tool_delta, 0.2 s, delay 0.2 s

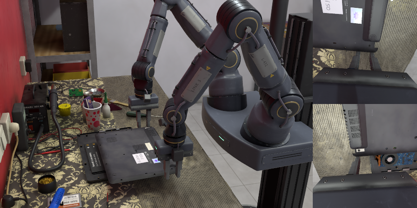R -46 683 1328, 0 100 -4, -96 -1 -29, 26. L 56 683 987, -2 100 3, 96 1 29, 26. Base. Camera 747, 0 41 91, 100 -1 0

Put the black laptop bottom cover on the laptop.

R505500500500502499500 L504499500501502500500 B509488501
